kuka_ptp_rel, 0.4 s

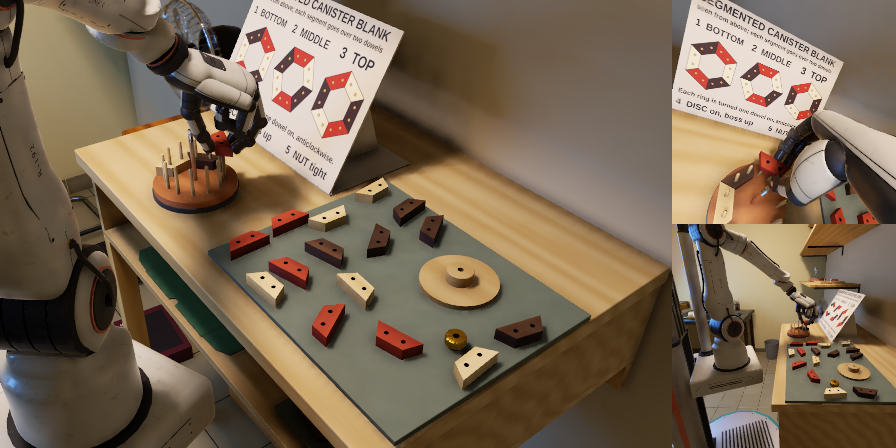R joints -28 -10 128 -58 53 81, 521 139 98, 10 13 -99, 80 -60 0, 22, tips 21 44 176, 33 87 178, 9 87 178, -14 60 80, -31 59 72. Torso joints 428. Base. Camera -276 -559 661, 70 42 -57, 52 -85 2

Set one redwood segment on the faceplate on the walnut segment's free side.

PTP_REL {A1 0.03, A2 0.74, A3 0.66, A4 -0.63, A5 -1.21, A6 1.70}
GRIP(6.5)
